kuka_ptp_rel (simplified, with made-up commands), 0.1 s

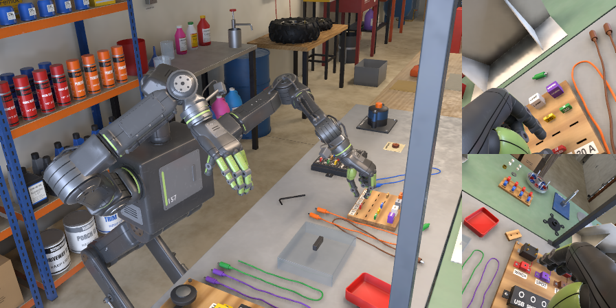R joints 136 38 -84 96 -81 101 -120, 421 -142 1184, 0 0 -100, 100 0 0, 96, tips 15 -12 123, 21 106 124, 4 106 125, -13 107 122, -28 104 102. L joints -34 117 33 111 73 -55 63, 507 365 927, 6 1 -100, -97 -24 -7, 4, tips 15 -33 124, 16 -61 126, 6 -43 74, -10 -40 66, -21 -39 60. Torso joints 289. Base. Camera 1031 -796 1676, -61 67 -44, 76 65 -5

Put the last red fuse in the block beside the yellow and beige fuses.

L: PTP_REL {A1 -0.04, A2 0.00, A3 -0.01, A4 0.00, A5 -0.05, A6 0.04, A7 0.04}
L: GRIP(4.4)
